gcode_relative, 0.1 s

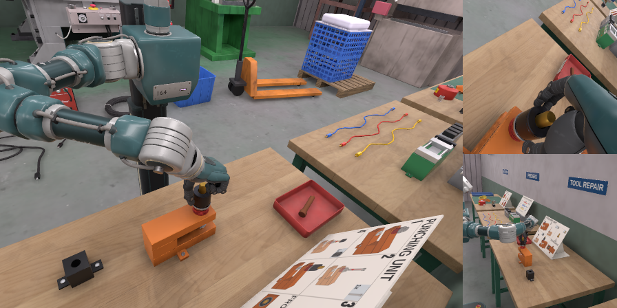R 499 -88 154, 0 -1 -100, -17 98 -1, 49, tips 15 15 124, 23 79 126, 7 79 125, -10 40 66, -21 39 60. Base. Camera 832 -311 593, -60 52 -61, 57 81 14

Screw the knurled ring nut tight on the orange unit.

G91 G1 X0.2 Y-0.3 Z-0.1 A-0.1 B0.4 C11.6 S49.1
